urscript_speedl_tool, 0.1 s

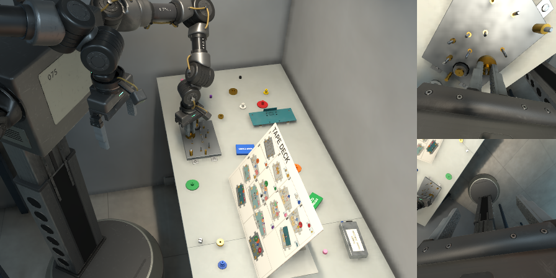R -202 677 694, 0 100 0, -40 0 -92, 110. L -62 1193 1196, 0 100 0, -75 0 -66, 15. Base. Camera 1231, 1 72 70, 100 -1 0

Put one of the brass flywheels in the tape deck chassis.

speedl(in_tool([0.000, 0.000, 0.000, 0.00, 0.00, 0.00]), a=5) # right
rq_move(0) # right
speedl(in_tool([0.000, 0.000, 0.000, 0.00, 0.00, 0.00]), a=5) # left
rq_move(207) # left
set_base([0.000, 0.000, 0.00])
